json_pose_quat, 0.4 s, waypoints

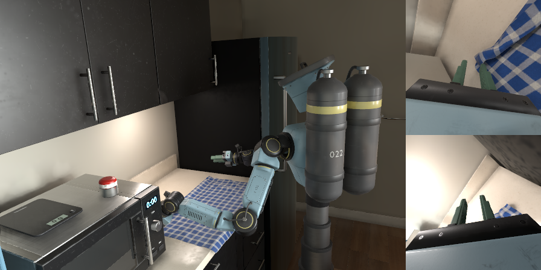R 550 309 1050, 65 75 -12, 51 -55 -67, 30. L 168 767 947, 57 52 -63, -22 -65 -73, 30. Camera -1141 861 1678, 93 -27 -26, -30 -95 -7
{"right": {"position": [0.550, 0.309, 1.050], "rotation": [0.474, -0.747, -0.046, -0.463], "gripper": 0.030}, "left": {"position": [0.168, 0.767, 0.947], "rotation": [0.358, -0.877, 0.221, -0.235], "gripper": 0.030}}

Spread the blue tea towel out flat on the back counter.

{"right": {"position": [0.543, 0.303, 1.044], "rotation": [0.483, -0.744, -0.032, -0.461]}, "left": {"position": [0.170, 0.762, 0.950], "rotation": [0.350, -0.879, 0.226, -0.230]}}
